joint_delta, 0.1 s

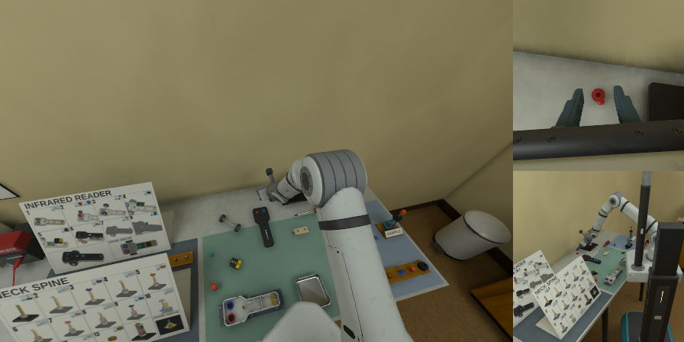R joints -60 55 97 140 16 26, 371 629 58, 16 64 -75, 97 -23 1, 40. Torso joints 559. Base. Head 50 46. Camera -24 213 796, 45 53 -72, 77 -64 0

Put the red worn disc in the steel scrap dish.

R500508494483500515500 B500500500
